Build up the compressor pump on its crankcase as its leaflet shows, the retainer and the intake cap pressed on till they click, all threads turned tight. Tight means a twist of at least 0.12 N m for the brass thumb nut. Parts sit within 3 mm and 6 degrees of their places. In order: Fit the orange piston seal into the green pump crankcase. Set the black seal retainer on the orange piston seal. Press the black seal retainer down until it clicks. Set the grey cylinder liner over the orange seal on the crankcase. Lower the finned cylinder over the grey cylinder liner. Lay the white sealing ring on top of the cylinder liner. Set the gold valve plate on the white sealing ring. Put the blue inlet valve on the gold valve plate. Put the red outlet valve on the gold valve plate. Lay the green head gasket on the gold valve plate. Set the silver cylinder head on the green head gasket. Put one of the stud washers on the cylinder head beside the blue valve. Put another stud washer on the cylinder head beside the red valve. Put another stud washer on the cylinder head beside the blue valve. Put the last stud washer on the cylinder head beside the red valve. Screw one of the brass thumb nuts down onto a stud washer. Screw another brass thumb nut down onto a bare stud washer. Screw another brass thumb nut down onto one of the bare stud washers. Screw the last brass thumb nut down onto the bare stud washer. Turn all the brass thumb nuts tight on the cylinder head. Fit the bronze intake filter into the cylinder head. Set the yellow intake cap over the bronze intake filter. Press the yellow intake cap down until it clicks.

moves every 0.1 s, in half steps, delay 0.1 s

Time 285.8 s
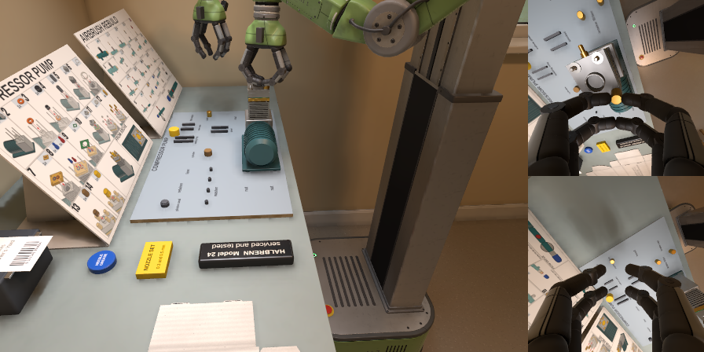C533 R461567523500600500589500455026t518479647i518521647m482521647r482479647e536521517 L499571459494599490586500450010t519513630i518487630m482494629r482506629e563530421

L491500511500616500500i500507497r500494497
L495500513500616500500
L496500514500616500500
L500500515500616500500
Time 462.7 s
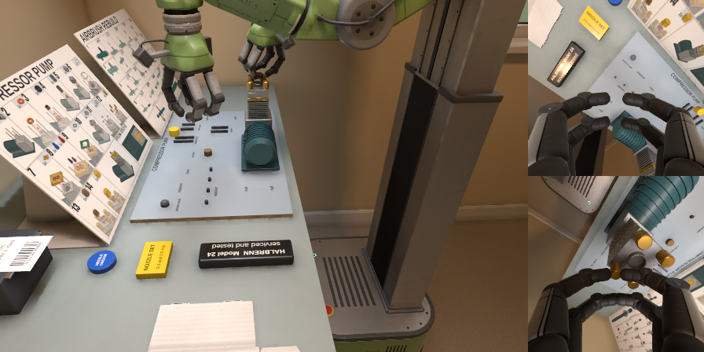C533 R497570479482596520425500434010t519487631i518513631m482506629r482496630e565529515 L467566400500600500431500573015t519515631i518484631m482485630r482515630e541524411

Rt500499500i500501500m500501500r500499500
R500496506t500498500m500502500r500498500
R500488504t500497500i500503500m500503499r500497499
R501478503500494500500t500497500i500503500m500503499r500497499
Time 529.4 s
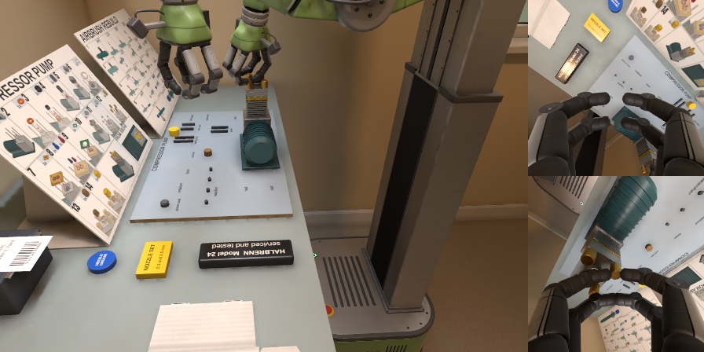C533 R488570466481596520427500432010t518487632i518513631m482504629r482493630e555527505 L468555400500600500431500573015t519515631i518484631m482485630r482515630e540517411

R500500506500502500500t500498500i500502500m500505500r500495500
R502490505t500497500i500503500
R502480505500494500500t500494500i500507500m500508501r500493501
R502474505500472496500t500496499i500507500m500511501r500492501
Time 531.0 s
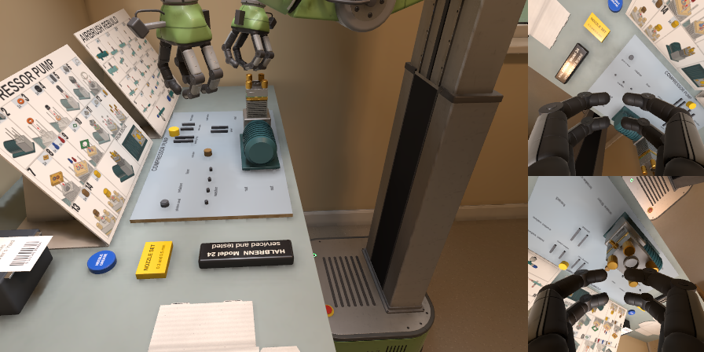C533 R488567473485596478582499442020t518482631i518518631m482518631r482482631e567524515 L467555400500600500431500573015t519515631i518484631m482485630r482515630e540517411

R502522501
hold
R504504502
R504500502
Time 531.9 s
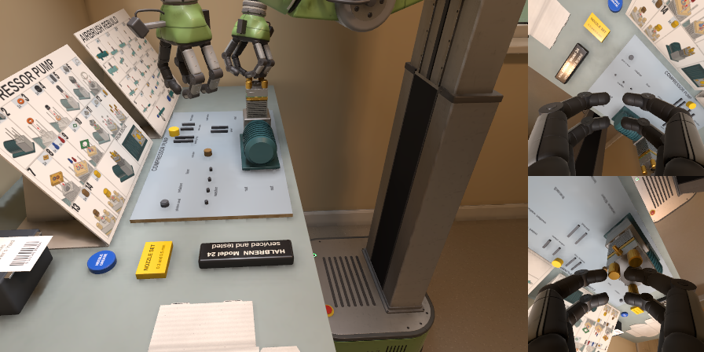C533 R488571473485596477584500445017t518483631i518517631m482517631r482483631e568525516 L467555400500600500431500573015t519515631i518484631m482485630r482515630e540517411

Rt500499500i500495500m500495500r500505500
Ri500497500m500495500r500505500
Ri500500499m500495500r500505500
R502500501500502500500m500495500r500505500
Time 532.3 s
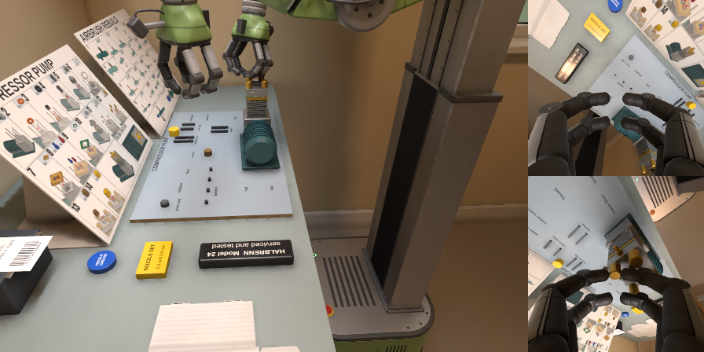C533 R488570473485596477583500444014t518483631i518513631m482511631r482489631e568525516 L467555400500600500431500573015t519515631i518484631m482485630r482515630e540517411

R500500500500506500500m500495500r500505500
R498500504500522500500t500501500i500499500m500498500r500503500
R498498506499540502500t500509496i500488494m500490493r500510493
R498498506499552502500t500516491i500478486m500481485r500520485
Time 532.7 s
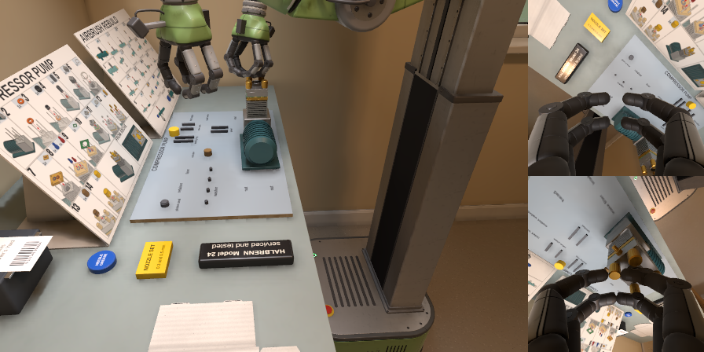C533 R487571473483596479577500436014t518484631i518514631m482507631r482493631e569526516 L467555400500600500431500573015t519515631i518484631m482485630r482515630e540517411

R498500506500554500500t500519487i500472478m500475478r500525477
R497500507500554500500i500472479m500476480r500524480
R497500507500554500500t501520487i500471479m500475480r500525480
R497500507500556500500
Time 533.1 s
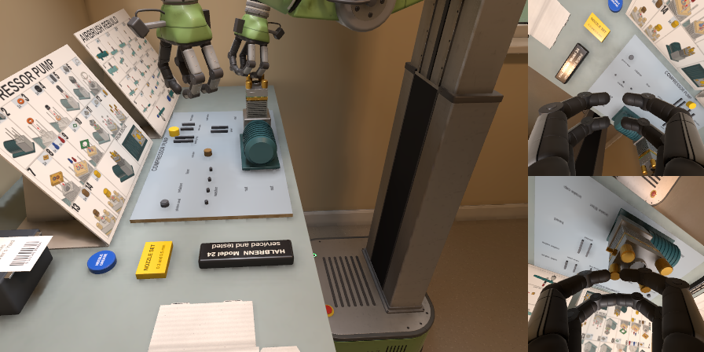C533 R487570475475596487547500412010t518486630i518513630m482505629r482495629e569527517 L468555400500600500431500573015t519515631i518484631m482485630r482515630e540517411

R496500509500556500500
R496500509500556500500t499519486i500471478r500525479
R496500509500554500500e491496496
R496500509500554500500
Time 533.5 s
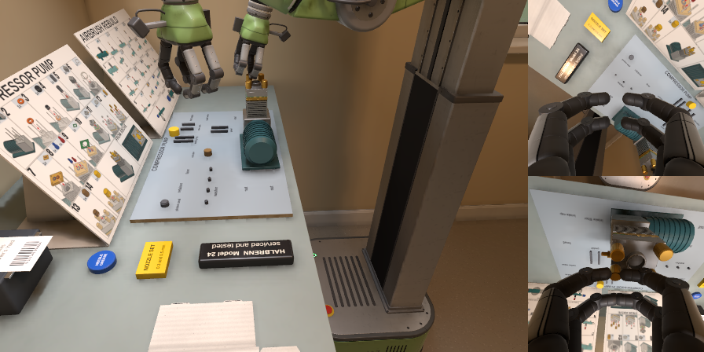C533 R487570476473596498509500400010t519487631i518513630m482505629r482495629e568527516 L468555400500600500431500573015t519515631i518484631m482485630r482515630e540517411

R497500512500554500500
R497500512499556502500
R497500512499556502500t501520483
R499500513500556500500
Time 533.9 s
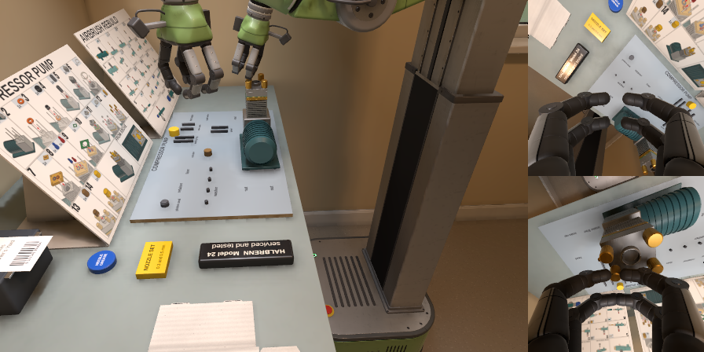C533 R487570478473596508470500404009t518487632i518512630m482505629r482495629e565528515 L468555400500600500431500573015t519515631i518484631m482485630r482515630e540517411

R498500514500552500500
R497500512500534500500t499518486i500471479
R495500511
hold
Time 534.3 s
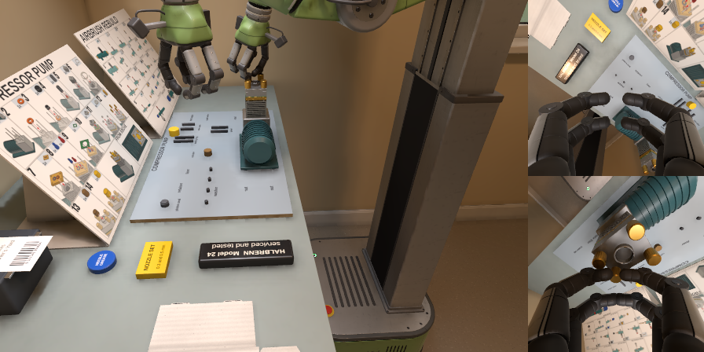C533 R487570478477596515444500417007t519489630i518512630m482505629r482495629e563528513 L468555400500600500431500573015t519515631i518484631m482485630r482515630e540517411

Rt499518486i500470478m500473479r500526479
hold
Rt500519484i500472479
Ri500474481r500527478
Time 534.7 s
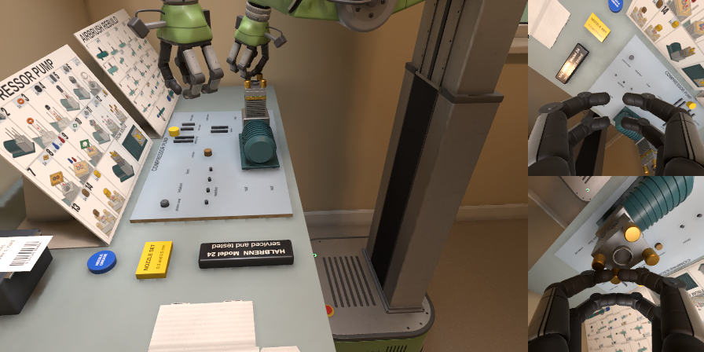C533 R488570479478596515444500417000t517491630i518502626m482505630r482495630e563528513 L468555400500600500431500573015t519515631i518484631m482485630r482515630e540517411

Rt501518487i500480485m500472477r500529477
hold
hold
Ri500479484r500528476
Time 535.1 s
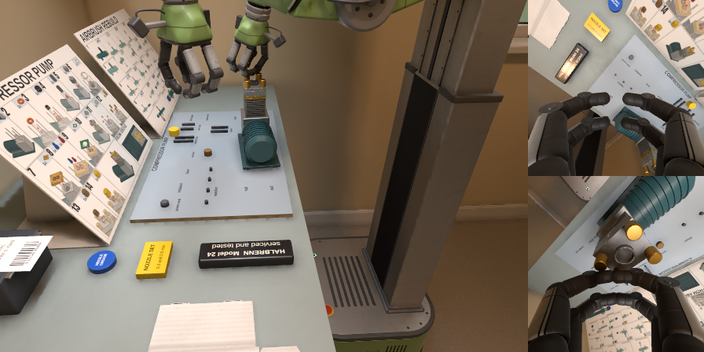C533 R487570480477596515444500417000t518492629i518502626m482505630r482495631e563528513 L468555400500600500431500573015t519515631i518484631m482485630r482515630e540517411

Re496512498
R497492501
R497478501
R496468500r500529476
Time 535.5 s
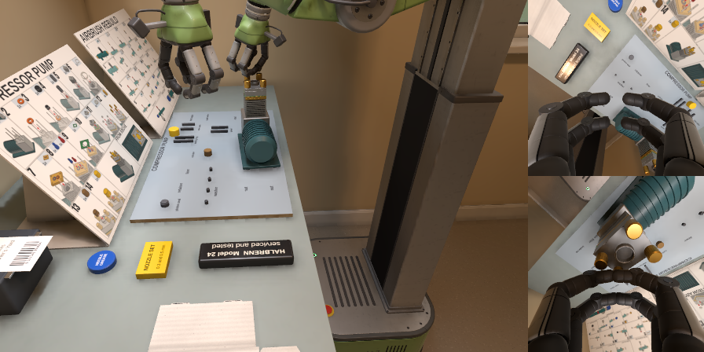C533 R487568480477596515444499417000t518493629i518503628m482505630r482495631e562528513 L467555400500600500431500573015t519515631i518484631m482485630r482515630e539518411

R502474501i500478482m500472476r500528476
R504484500
hold
hold
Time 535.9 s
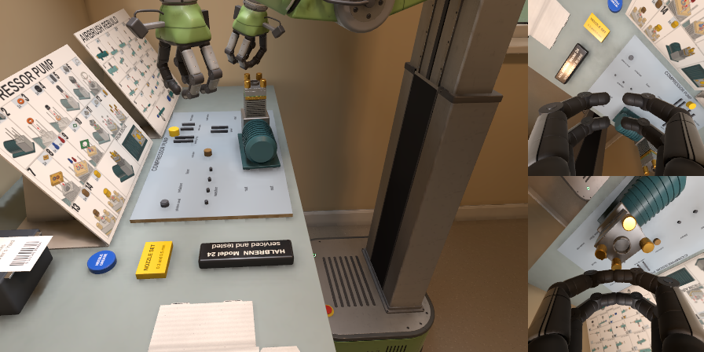C533 R487565480477596515444500417000t518493629i518503628m482505630r482495631e562527512 L467555400500600500431500573015t519515631i518484631m482485630r482515630e540517411

hold
Rt501515489i500480484m500475479r500525478
R501498503t501512490i500483486m500478481r500522481
R501496503t500502496i500496495m500492491r500508491
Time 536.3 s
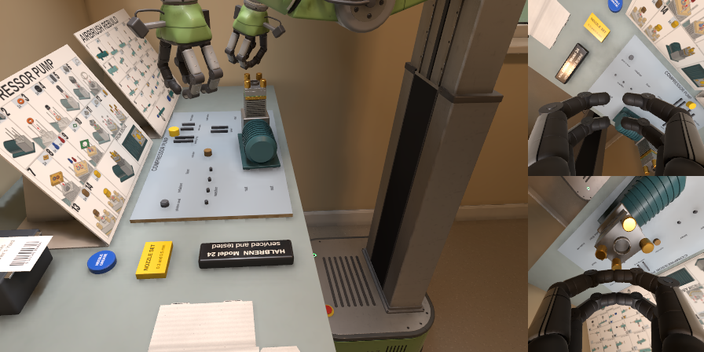C533 R487565480477596515444500417000t519493629i518503628m482505630r482495631e562527512 L467555400500600500431500573015t519515631i518484631m482485630r482515630e540517411

R501494503t500490500i500512501m500509498r500490498
Rt500486503i500518504m500516501r500484501
Rt500488503i500517505
Rt500494501
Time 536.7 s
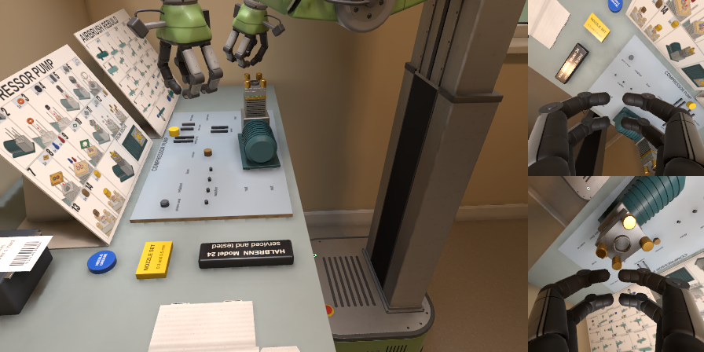C533 R486564480477596515444500417020t519481631i518517630m482517630r482483630e562527512 L467555400500600500431500573015t519515631i518484631m482485630r482515630e540517411

Rt500499500i500503501m500503501r500497501
Rt500501500
Ri500499500r500501500
Rt500501500m500499500
Rt500501500
Rm500499500
Rt500501500i500499500r500501500
R502496501t500501500m500499500
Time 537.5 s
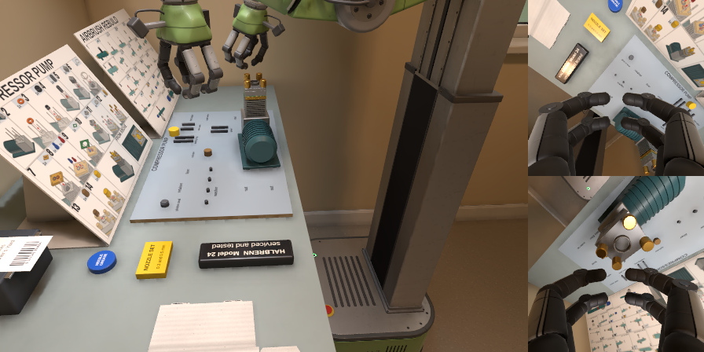C533 R486564480477596515444500417022t519481631i518519631m482519631r482481631e562527512 L467555400500600500431500573015t519515631i518484631m482485630r482515630e540517411

R502494501
Ri500499500
hold
hold
R503498499502484496500
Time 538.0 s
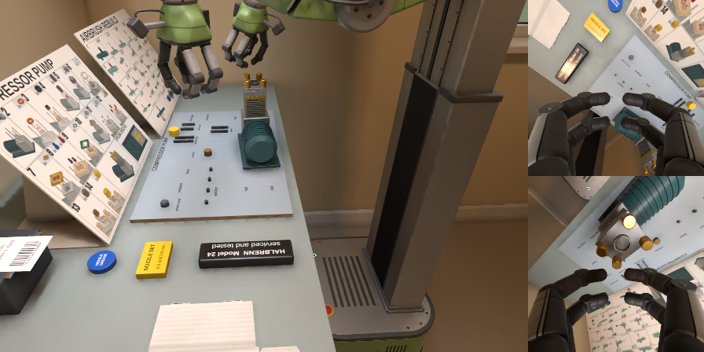C533 R486563480477596515444500417020t519482631i518518631m482518631r482481631e562526512 L467555400500600500431500573015t519515631i518484631m482485630r482515630e540517411

R502498494500464494500
R503498493498434490500
R505498489496410488500
R505498489497396492500
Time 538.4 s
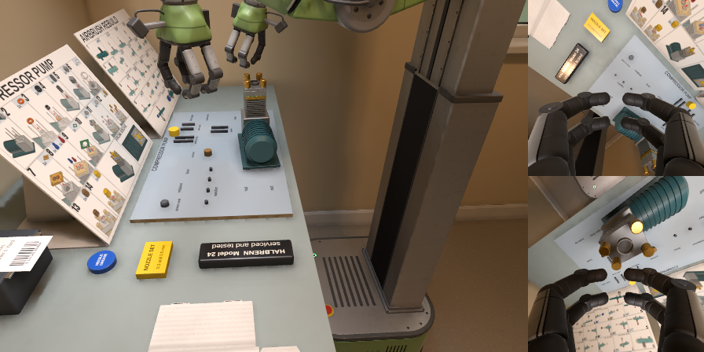C533 R487563478479597507475502403020t519482631i518518631m482518631r482481631e563525513 L467555400500600500431500573015t519515631i518484631m482485630r482515630e540517411

R505498487495392496500
R505500487495392502500
R505500487493394506500e513490505
R505502489494404510500e511490505
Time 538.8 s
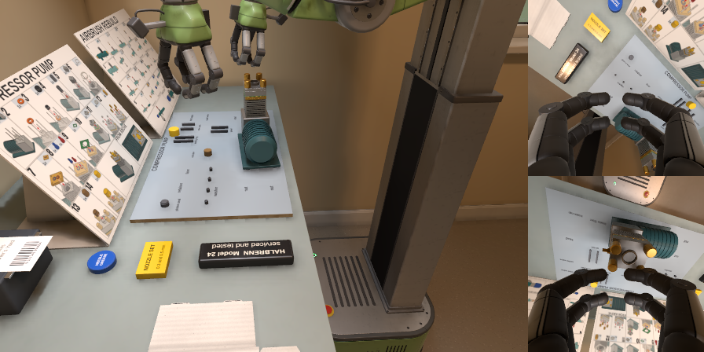C533 R487563475482598488550499413020t519482631i518518631m482518631r482481631e565524515 L467555400500600500431500573015t519515631i518484631m482485630r482515630e540517411

R504508491494422510500
R502520494497454507500
R501524498498482504500
R502526501
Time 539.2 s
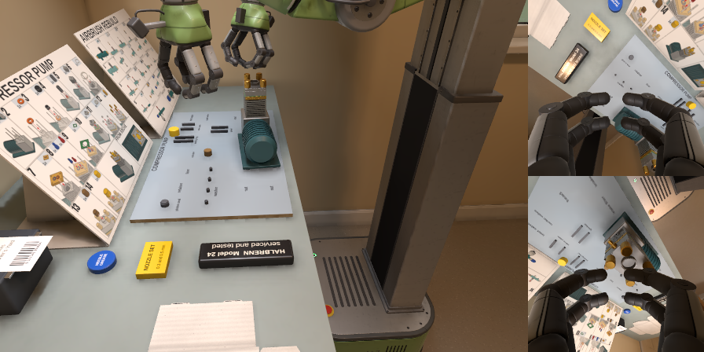C533 R488566473485596477583500445020t519482631i518518631m482518631r482481631e567524515 L467555400500600500431500573015t519515631i518484631m482485630r482515630e540517411

R504522502
R504514502
hold
hold
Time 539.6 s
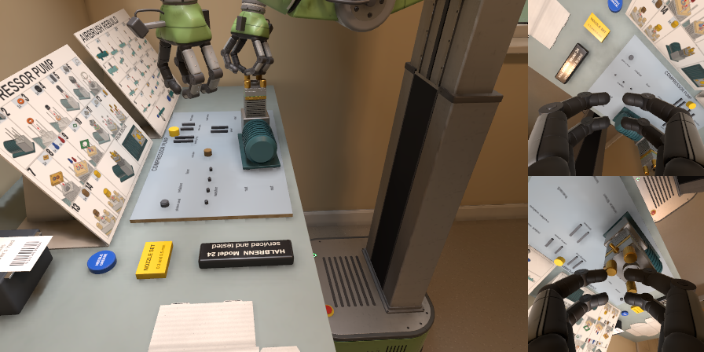C533 R487569473484596477584501445020t519482629i518518631m482518631r482481631e567525515 L467555400500600500431500573015t519515631i518484631m482485630r482515630e540517411

hold
Rt500499502
Rt500499503
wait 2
R504498500
R504490500t499499503
R499486502498496499500
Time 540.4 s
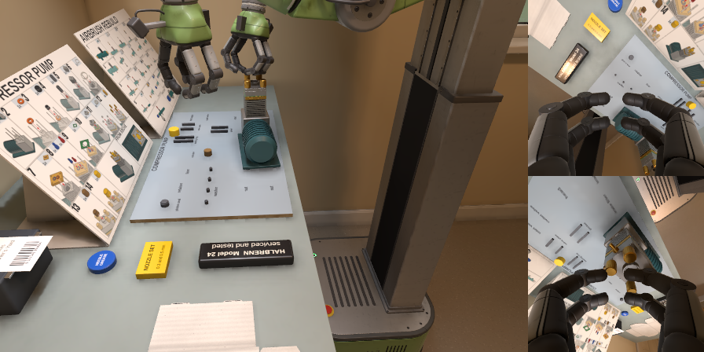C533 R488568473485596477584500445020t518482632i518518631m482518631r482481631e567525515 L467555400500600500431500573015t519515631i518484631m482485630r482515630e540517411

R493488506498492499500
R494502504t500500499
R499516502500496500500
R502520501500498500500
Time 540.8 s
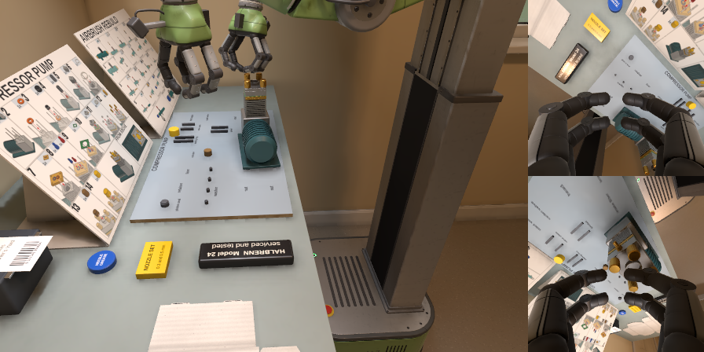C533 R487569473486596476586500449020t518481632i518518631m482518631r482481631e566525515 L467555400500600500431500573015t519515631i518484631m482485630r482515630e540517411

R502516501
R502510501
hold
Rt501501499
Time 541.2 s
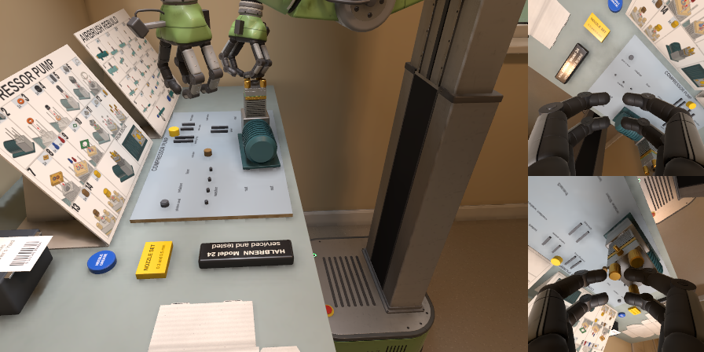C533 R486571473486596476586500449020t518482631i518518631m482518631r482481631e566526515 L467555400500600500431500573015t519515631i518484631m482485630r482515630e540517411

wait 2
R502496501t500505500i500495500m500495500r500505500
R501494503500502500500
Ri500495500m500495500r500505500
Rt500498500m500495500r500505500
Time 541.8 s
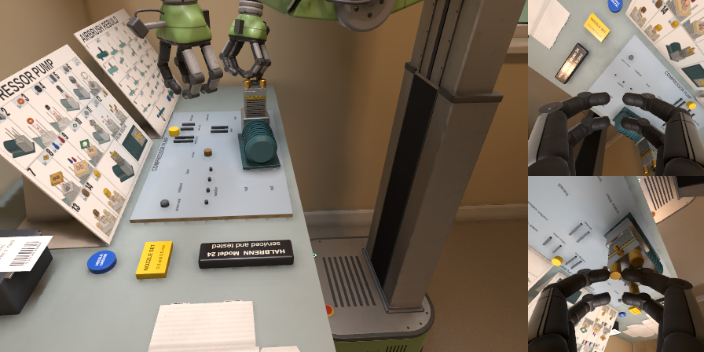C533 R486571474486596476586499448013t519486631i518515631m482514631r482486631e566525515 L467555400500600500431500573015t519515631i518484631m482485630r482515630e540517411

Ri500500499m500495500r500505500
R502498501500502500500m500495500r500505500
Rm500495500r500505500
R502500501500506500500m500495500r500505500
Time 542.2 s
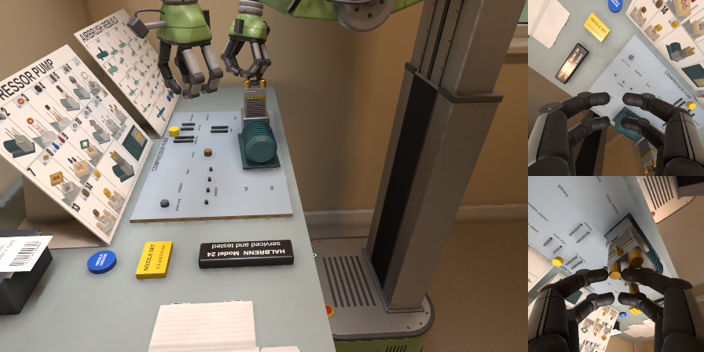C533 R486570474486596476585499448015t519483631i518515631m482509631r482491631e566525515 L467555400500600500431500573015t519515631i518484631m482485630r482515630e540517411

R499500502500522500500t500505498i500495498m500495497r500505497
R498500506500540500500t500513493i500483490m500485489r500515489
R498498506500552500500t500519488i500474482m500477480r500523480
R497498507502554501500t500518488i500473480m500475479r500525479
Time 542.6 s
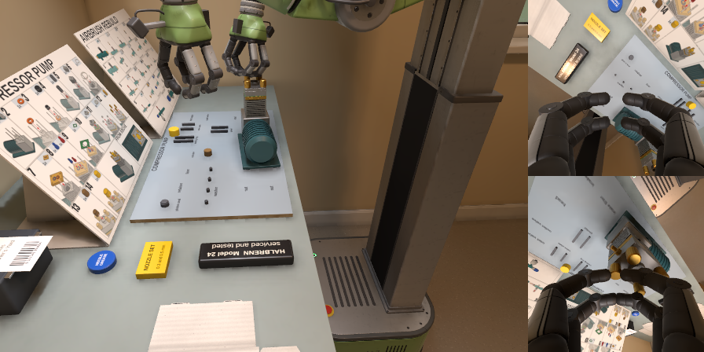C533 R486571475481596480570499428010t519487630i518513630m482505629r482495629e568527515 L467555400500600500431500573015t519515631i518484631m482485630r482515630e540517411

R497498507502554501500t500519487i500472479
R495498507500554500500r500525480
R495500507499554502500i500471479
R495500507500556500500
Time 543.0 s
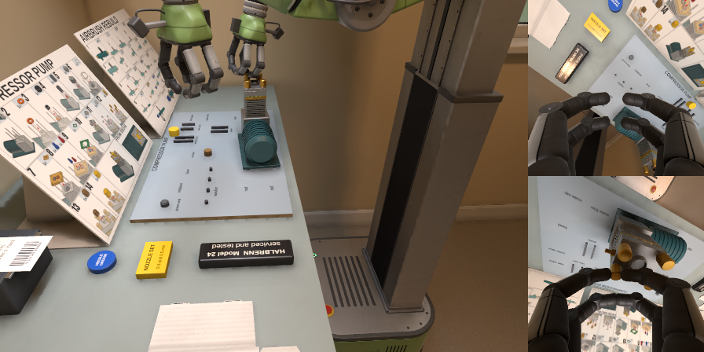C533 R485570476475596490538500407010t520488630i518513630m482505629r482495629e568528516 L468555400500600500431500573015t519515631i518484631m482485630r482515630e540517411

R497500507500556500500
R496500509500556500500
R498500510500556500500
R498500510500556500500
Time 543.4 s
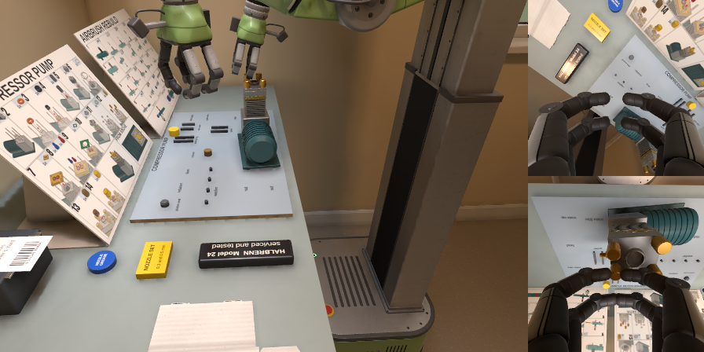C533 R485570478473596500499500400010t520487630i518513630m482505629r482495629e566529515 L468555400500600500431500573015t519515631i518484631m482485630r482515630e540517411

R500500511500554500500
R502500512500554500500
R502500512500556500500
R502500512500552500500
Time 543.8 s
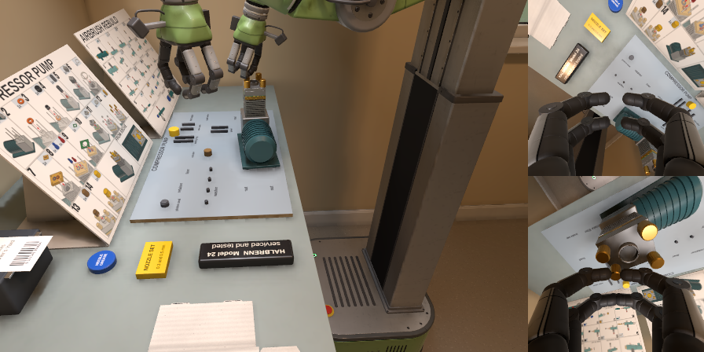C533 R485570479475596510461500408010t520487631i518513630m482505629r482495629e563529514 L467555400500600500431500573015t519515631i518484631m482485630r482515630e540517411

R501500509500534500500
hold
hold
hold
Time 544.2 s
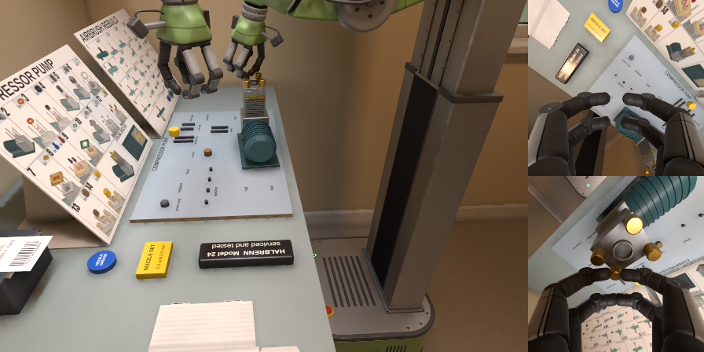C533 R485570480477596514448500415010t520487631i518513630m482505629r482495629e562529513 L467555400500600500431500573015t519515631i518484631m482485630r482515630e540517411

R500502504
hold
Rt498519485i501472479m500475480
Ri501472480
R500502504500504500500i501472480
R503500508500524500500i501472480
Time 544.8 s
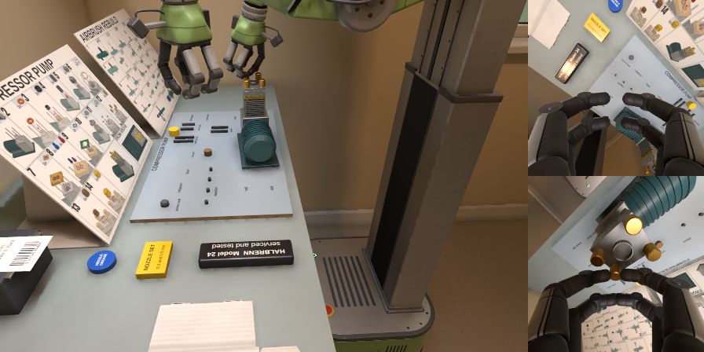C533 R485570480477596514446499416010t517487631i518513630m482505629r482495629e562529513 L467555400500600500431500573015t519515631i518484631m482485630r482515630e540517411

R505500509502542501500
R503502508503534499500
hold
hold
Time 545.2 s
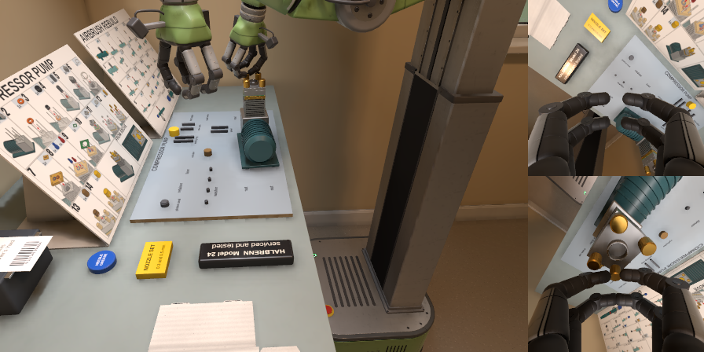C533 R485570481480596519430500429010t516486631i518513630m482505629r482495629e560529511 L467555400500600500431500573015t519515631i518484631m482485630r482515630e540517411

R502502505
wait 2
R501500503500500500500 L501494503
hold
Rt503520483i500473481
